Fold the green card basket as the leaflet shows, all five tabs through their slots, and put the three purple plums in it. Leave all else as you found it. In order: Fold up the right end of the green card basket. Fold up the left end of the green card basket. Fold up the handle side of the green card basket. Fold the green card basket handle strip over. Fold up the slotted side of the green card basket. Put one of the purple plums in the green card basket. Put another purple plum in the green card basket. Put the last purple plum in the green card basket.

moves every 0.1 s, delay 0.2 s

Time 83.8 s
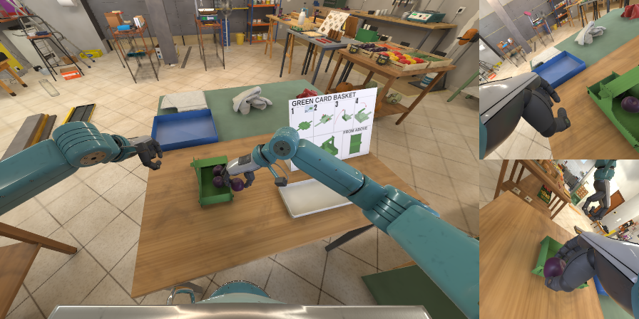C547 R496612327493600501401493511040t515517624i521572625m504573626e585582287 L436597338527596506520500402007t517469607i518437608m506456575e375562262 E500548

R467499506
R488499502499499500500
R500500501500500500500
hold
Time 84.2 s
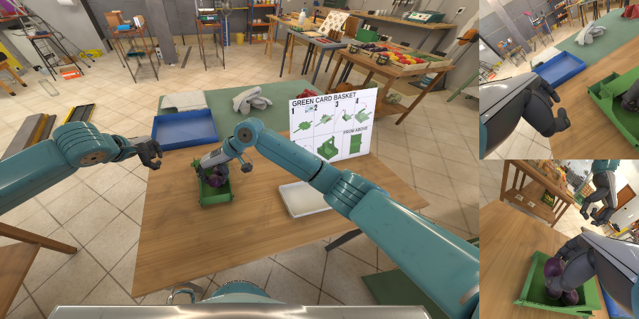C547 R479611330496600491400497509040t515518624i521572625m504573626e564577295 L436597338527596506520500402007t517469607i518437608m506456575e375562262 E500548

hold
R501514501
R501527501
R501533501
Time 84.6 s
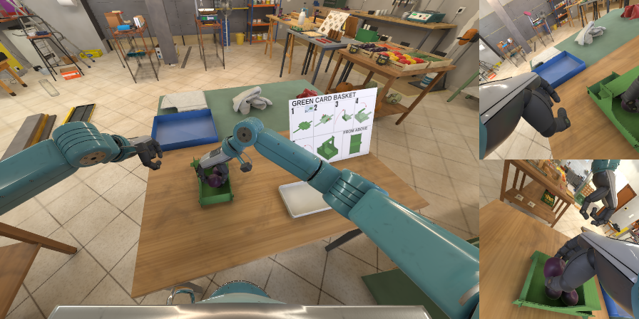C547 R479612330496600491400497509040t515518624i521572625m504573626e563577295 L436597338527596506520500402007t517469607i518437608m506456575e375562262 E500548

R500530501
R500527500
R499524500
R500519501
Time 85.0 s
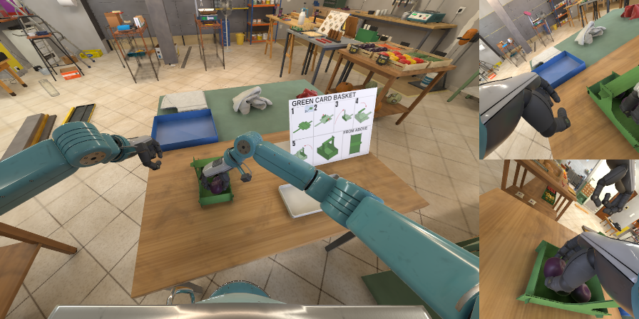C547 R479623330496600491401497509040t515517624i521572625m504573626e562581292 L436597338527596506520500402007t517469607i518437608m506456575e375562261 E500548

R500514501t500508499i500495499m501497499
R500508500t500503500i500498500m500499500
Rt500499500i500501500m500501500
Rt500499500i500502500
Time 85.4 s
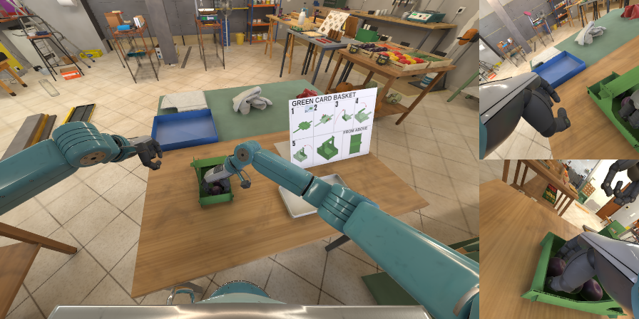C547 R479632330496600491400497509040t515517624i521572625m504573626e560584290 L436597338527596506520500402007t517469607i518437608m506456575e375562262 E500548

Rt500499500i500502500m500502500
Rt500498500i500502500m500503500
Rt500495500i500507500m500507500
hold
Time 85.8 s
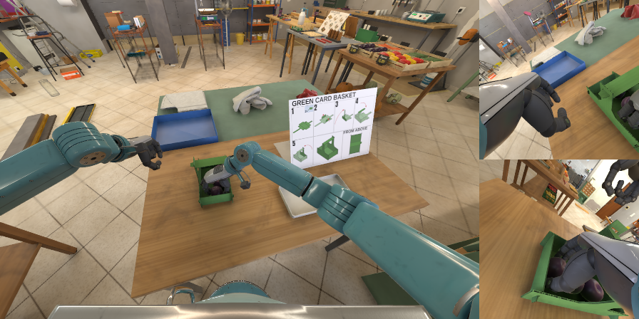C547 R479632330496600491400497509045t515515624i522574625m504575626e560584290 L436597338527596506520500402007t517469607i518437608m506456575e375562262 E500548

Rt500498500
hold
Rt501501500
hold
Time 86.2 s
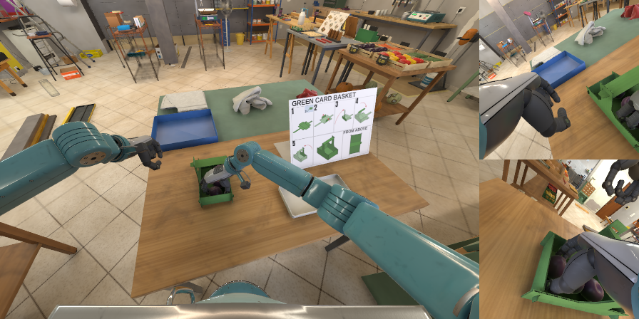C547 R479632330496600491401497509055t515511624i522581625m504582626e560584290 L436597338527596506520500402007t517469607i518437608m506456575e375562262 E500548

hold
R500493500
R500485500e506493505
R500474499
R501466499
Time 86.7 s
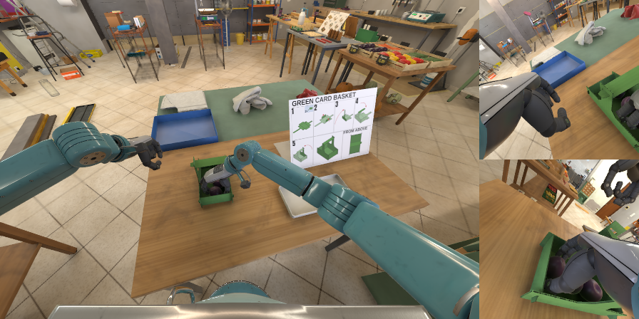C547 R479630330496600491401497510055t515512624i522581625m504582626e560584290 L436597338527596506520500402007t517469607i518437608m506456575e375562262 E500548

R500459499500500500500
R501457496t500498500i500503500m500502500
R504460483t500492500i500508500m500507500
R507465468
